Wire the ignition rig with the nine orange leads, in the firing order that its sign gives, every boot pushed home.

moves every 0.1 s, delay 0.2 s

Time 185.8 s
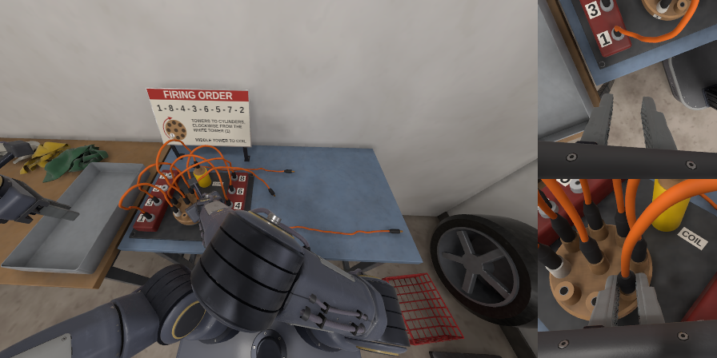C552 R433648339453571553574499567016e493550265 L377599303510598518588500452028e401554222 E503553

R501499500
R501497500501500500500
R501496500
hold
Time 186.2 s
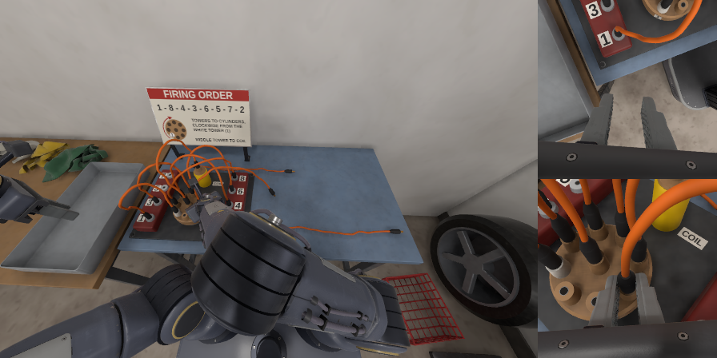C552 R434647338453571553574499567016e494550264 L377599303510598518588500452028e401554221 E503553

hold
R501498500500500500512
R501499500
hold
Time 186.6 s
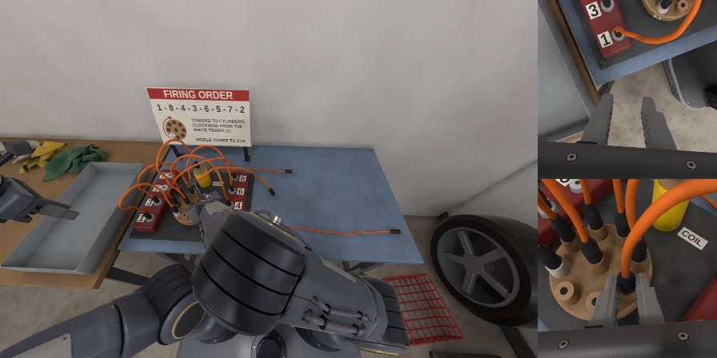C552 R434648338453571553574499567016e494550263 L377599303510598518588500452028e402554221 E503553

R501500499
hold
hold
hold
